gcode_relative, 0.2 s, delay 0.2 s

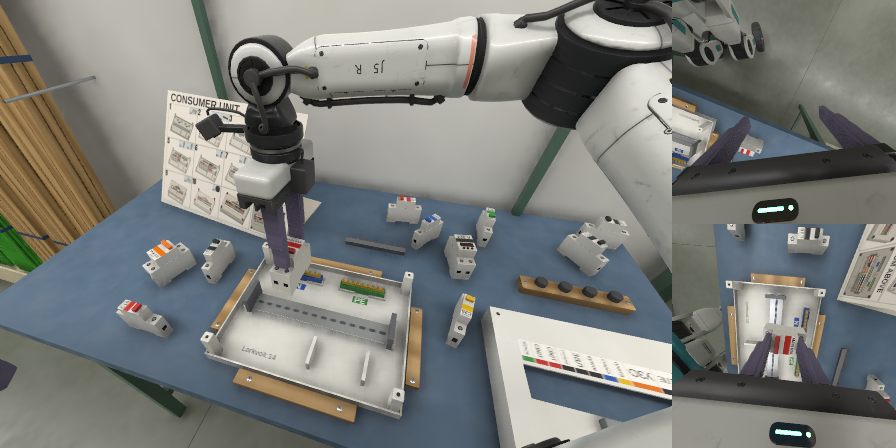R 463 -45 145, -6 3 -100, 80 -59 -7, 44. L 360 353 163, 0 0 -100, 0 100 0, 128. Base. Camera 150 -25 472, 71 -23 -67, -30 -95 0

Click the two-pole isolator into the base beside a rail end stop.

T1 G91 G1 X0.9 Y12.5 Z-22.1 A-0.1 B-0.2 C0.5 S34.4
